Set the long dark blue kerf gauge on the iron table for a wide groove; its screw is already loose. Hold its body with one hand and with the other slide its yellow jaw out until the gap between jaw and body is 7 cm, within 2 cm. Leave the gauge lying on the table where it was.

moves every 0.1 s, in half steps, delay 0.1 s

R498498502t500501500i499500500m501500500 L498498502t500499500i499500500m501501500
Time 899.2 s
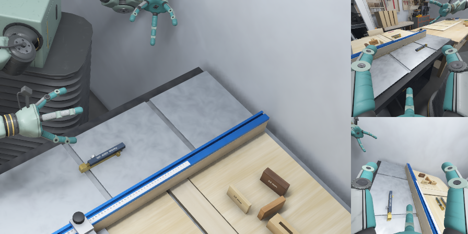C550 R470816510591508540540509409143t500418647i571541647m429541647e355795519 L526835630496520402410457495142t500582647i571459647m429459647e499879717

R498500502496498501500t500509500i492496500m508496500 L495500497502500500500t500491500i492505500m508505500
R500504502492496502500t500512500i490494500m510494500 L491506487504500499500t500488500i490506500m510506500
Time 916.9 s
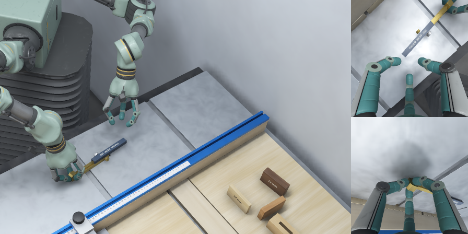C550 R470880502528596497569482571012t500490645i514508646m486507646e402775502 L505864549499590457411480460042t500529646i525485646m475486646e514829642

R486498501 L500480510
L499488506
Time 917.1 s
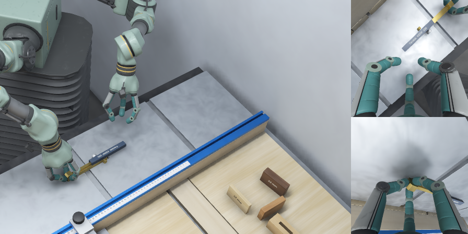C550 R467880502528596495574482565012t500490645i514508646m486507646e401774503 L505861551499590457411480460042t500529646i525485646m475486646e515826643

R496496503
hold
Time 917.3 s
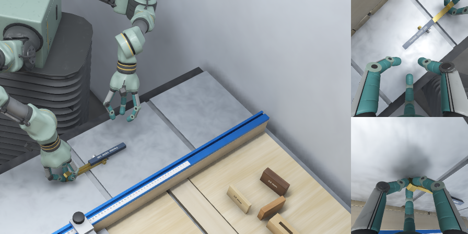C550 R467881502528596495574482564012t500490645i514508646m486507646e400774503 L506860551499590457411480460042t500529646i525485646m475486646e515826643

hold
Rt500504498i491497496m509497496
Rt500501500i499500500m501500500
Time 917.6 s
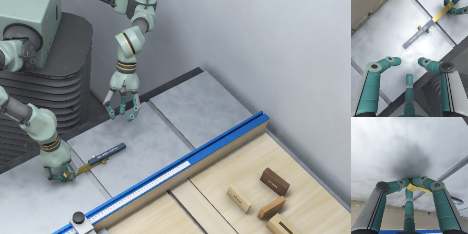C550 R467880502528596495574482564012t500490645i514508646m486507646e400774503 L506860551499590457411480460042t500529646i525485646m475486646e515826643

Rt500498500i501501500m499501500
Rt500497500i502501500m498501500
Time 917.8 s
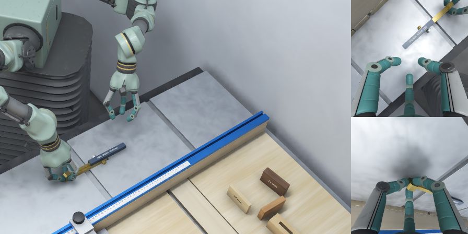C550 R467880502528596495574482564014t500489646i515508647m486508647e400774503 L505860551499590457411480460042t500529646i525485646m475486646e515826643

Rt500496499i503502499m497502499
Rt500497500
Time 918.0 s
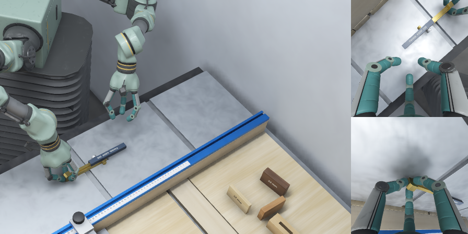C550 R467880502528596495574482564017t500488646i516509647m484508647e400774503 L505860551499590457411480460042t500529646i525485646m475486646e515826643

hold
Rt500496500i499500500m501500500
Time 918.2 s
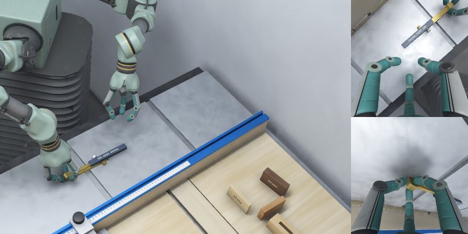C550 R467880502528596495574482564022t500485645i518510646m482510646e400774503 L506860551499590457411480460042t500529646i525485646m475486646e515826643

R498486502t500488501i506503501m494504501
R496468503t500485501i509505501m491506501e495480517
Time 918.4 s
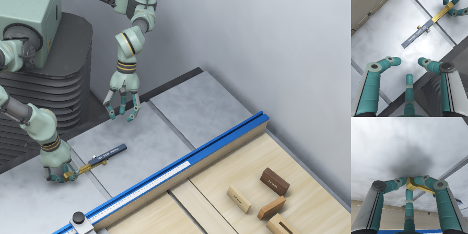C550 R467880502528596495574482564023t500483646i518510646m482510646e400774503 L506860551499590457411480460042t500529646i525485646m475486646e515826643

R494440503
R487414505i505503500m495503500
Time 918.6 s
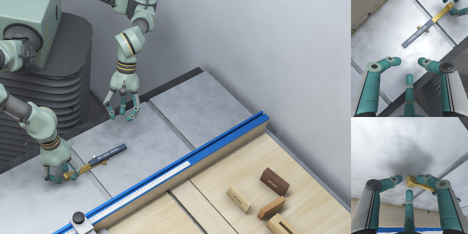C550 R467878502528596495574482564040t500472647i524514647m476514647e400772505 L506860551499590457411480460042t500529646i525485646m475486646e515826643

R481404508t500498500e429486543
R473408509e414510529
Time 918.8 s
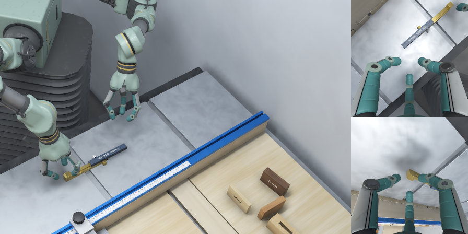C550 R466870502528596495575482564046t500469647i527515647m474515647e397769509 L506860551499590457411480460042t500529646i525485646m475486646e515826643

R475432509500500500500e429524514
R484460503e460518504
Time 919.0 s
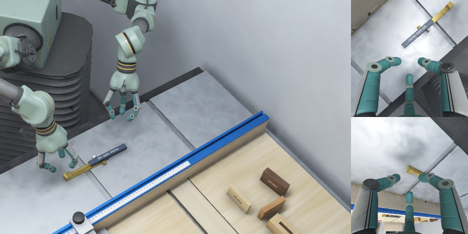C550 R463861503528596495574482564047t500469647i527516647m473516647e385770513 L505860551499590457411480460042t500529646i525485646m475486646e515826643

hold
R500496502
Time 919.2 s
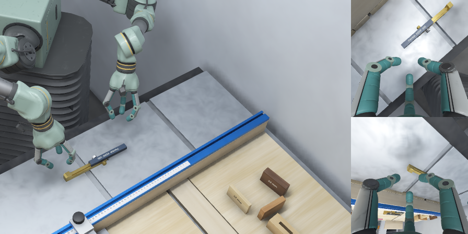C550 R462859503528596495575482564047t500469647i527516647m473516647e384770513 L505860551499590457411480460042t500529646i525485646m475486646e515826643

hold
hold
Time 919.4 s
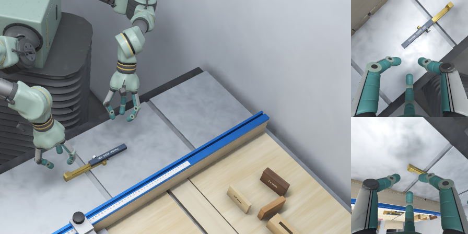C550 R463859503528596495575482564047t500469647i527516647m473516647e383771513 L506860551499590457411480460042t500529646i525485646m475486646e515826643

hold
hold
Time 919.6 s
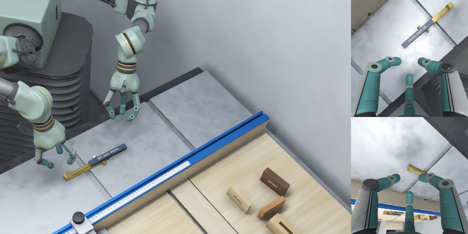C550 R463859503527596495575482564047t500469647i527516647m473516647e383771513 L506860551499590457411480460042t500529646i525485646m475486646e515826643

hold
R498496502
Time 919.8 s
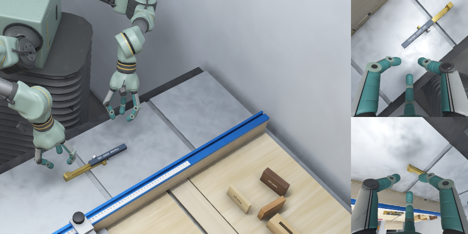C550 R462859503528596495575482564047t500469647i527516647m473516647e383771513 L505860551499590457411480460042t500529646i525485646m475486646e515826643

hold
hold
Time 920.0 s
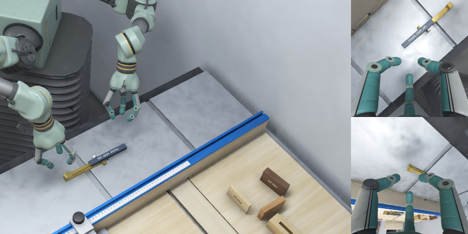C550 R463859503528596495575482564047t500469647i527516647m473516647e383771513 L506860551499590457411480460042t500529646i525485646m475486646e515826643

hold
hold
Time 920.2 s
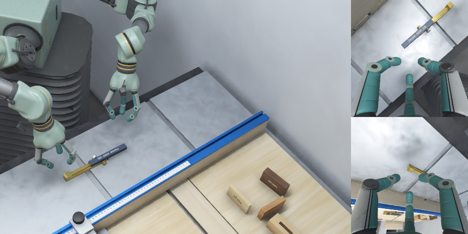C550 R463859503528596495575482564047t500469647i527516647m473516647e383771513 L506860551499590457411480460042t500529646i525485646m475486646e515826643

done
